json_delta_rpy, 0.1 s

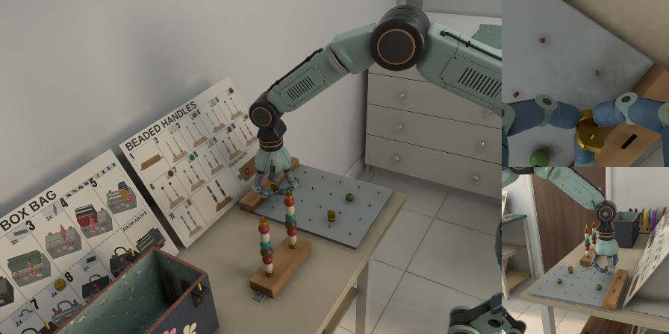R 603 -31 837, -1 0 -100, 98 -20 -1, 14, tips 0 -14 132, 14 7 132, -14 7 132. Base. Camera 231 906 1610, 35 -75 -56, -93 -36 -10

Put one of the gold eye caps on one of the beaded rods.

{"arm": {"position": {"x": -1.5, "y": 7.4, "z": 12.7}, "rotation": {"roll": 0.0, "pitch": -0.1, "yaw": 3.6}, "grip": 0.00}}
